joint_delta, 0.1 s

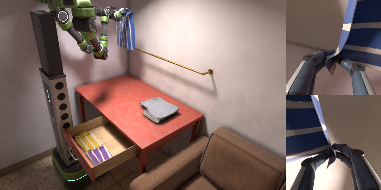R joints -38 37 124 -37 -96 13, 636 25 1569, 95 -2 32, -32 1 95, 0, tips 0 -4 141, 12 5 144, -12 5 145. L joints 6 31 139 7 -101 -1, 641 254 1568, 95 -2 32, 32 -1 -95, 0, tips 0 3 141, 12 -5 144, -12 -6 145. Torso joints 792. Base. Camera -534 -1519 1747, 59 65 -47, 76 -65 4

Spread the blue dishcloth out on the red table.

R511471514512506504500t500514493i500487494m500486494 L480473503480512499500t500486492i500512494m500513494 B500500500
